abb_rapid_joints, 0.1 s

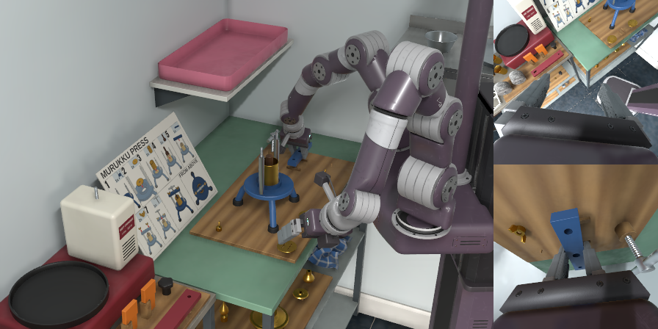R joints 56 44 68 34 -54 29 107, 256 -630 69, -19 -41 -89, 90 -43 0, 30. L joints 45 4 21 132 60 51 8, 328 239 350, 40 -55 -73, -91 -31 -27, 94. Torso joints 835. Base. Camera 472 1498 1269, -2 -86 -50, -100 2 0
T_ROB_R: MoveAbsJ [55.6,44.5,68.2,34.4,-53.8,29.1,107.0], vmax, fine, tool0;
T_ROB_R: g_MoveTo 29.9;
T_ROB_L: MoveAbsJ [44.8,3.8,20.6,131.5,59.6,51.2,8.1], vmax, fine, tool0;
T_ROB_L: g_MoveTo 94.0;
Set_torso [835.1];
Set_base [0.0,0.0,0.0];

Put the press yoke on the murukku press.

T_ROB_R: MoveAbsJ [55.0,28.4,75.6,44.8,-51.3,28.0,106.3], vmax, fine, tool0;
T_ROB_R: g_MoveTo 19.8;
T_ROB_L: MoveAbsJ [44.9,3.8,20.6,131.5,59.5,51.3,8.1], vmax, fine, tool0;
Set_base [-0.1,0.0,0.0];
